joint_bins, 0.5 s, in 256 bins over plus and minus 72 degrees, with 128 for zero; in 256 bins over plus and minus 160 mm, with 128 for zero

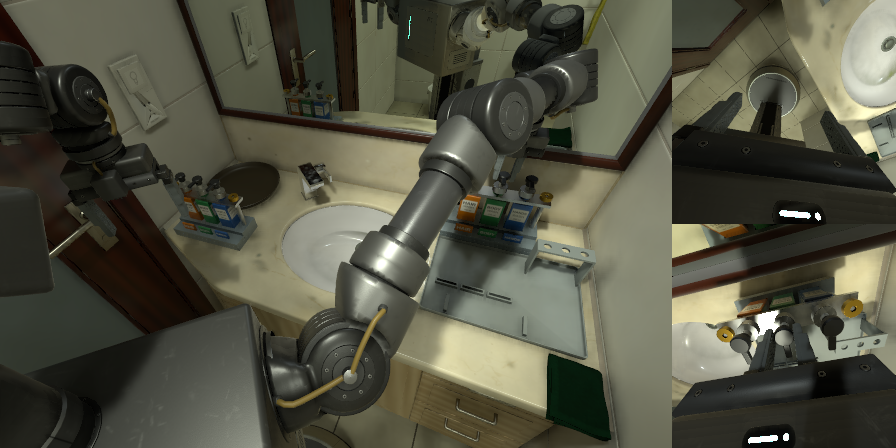R joints 133 46 113 43 71 59 -143, 389 -782 192, 1 0 -100, -65 -76 0, 25. L joints 156 -3 -114 97 -49 62 -161, 386 -22 343, 0 0 -100, 0 -100 0, 110. Torso joints 610. Base. Camera -92 -237 690, 69 -16 -71, -31 -95 -9

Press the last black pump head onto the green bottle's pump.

128 128 128 128 128 127 128 128 128 128 128 128 128 128 128 255 128 128 128 128
